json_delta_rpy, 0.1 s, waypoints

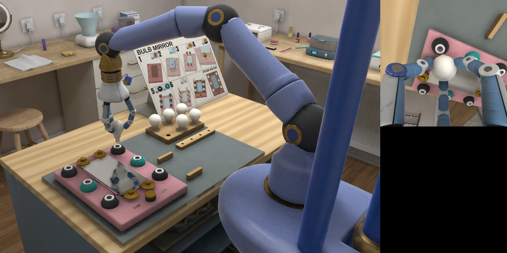R 592 133 141, -1 0 -100, -99 13 1, 37, tips 0 -27 146, 23 14 146, -22 13 146. Base. Camera -315 753 696, 61 -64 -46, -72 -69 1

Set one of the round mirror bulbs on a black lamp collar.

{"arm": {"position": {"x": 7.1, "y": 60.5, "z": 0.2}, "rotation": {"roll": 0.3, "pitch": 0.1, "yaw": 16.3}, "grip": 0.16, "thumb": {"thumb_x": 0.0, "thumb_y": 8.1, "thumb_z": -3.0}, "index": {"index_x": -10.4, "index_y": -6.7, "index_z": -4.6}, "middle": {"middle_x": 8.1, "middle_y": -4.3, "middle_z": -3.0}}, "base": {"forward": 0.0, "left": -0.1, "turn_left": 0.0}}
